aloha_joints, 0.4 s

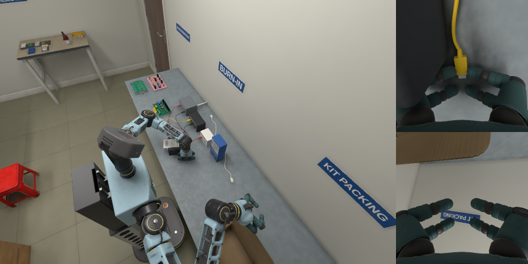R joints 71 92 -38 134 66 -85 -42, 464 -388 393, 77 -28 -58, 24 96 -14, 25, tips 19 -20 109, 19 20 109, -19 20 109, -19 -20 109. L joints 58 52 -83 112 64 -81 -141, 400 183 -7, 0 0 -100, 92 -38 0, 13, tips 19 14 109, 19 -15 109, -19 -13 109, -19 13 109. Torso joints 686. Base. Camera 148 -437 1146, 30 55 -78, 89 -46 2
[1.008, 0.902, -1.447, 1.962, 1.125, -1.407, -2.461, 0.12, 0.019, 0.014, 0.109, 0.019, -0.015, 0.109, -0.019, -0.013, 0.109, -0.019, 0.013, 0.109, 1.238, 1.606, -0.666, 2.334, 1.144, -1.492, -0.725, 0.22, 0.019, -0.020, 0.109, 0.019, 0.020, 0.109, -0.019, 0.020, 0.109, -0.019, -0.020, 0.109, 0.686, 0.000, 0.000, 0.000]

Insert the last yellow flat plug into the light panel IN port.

[1.007, 0.901, -1.448, 1.959, 1.126, -1.405, -2.462, 0.14, 0.019, 0.015, 0.110, 0.019, -0.016, 0.110, -0.019, -0.005, 0.109, -0.019, 0.005, 0.109, 1.238, 1.604, -0.666, 2.333, 1.144, -1.493, -0.726, 0.22, 0.019, -0.020, 0.108, 0.019, 0.020, 0.109, -0.019, 0.020, 0.109, -0.019, -0.021, 0.109, 0.686, 0.000, 0.000, 0.000]
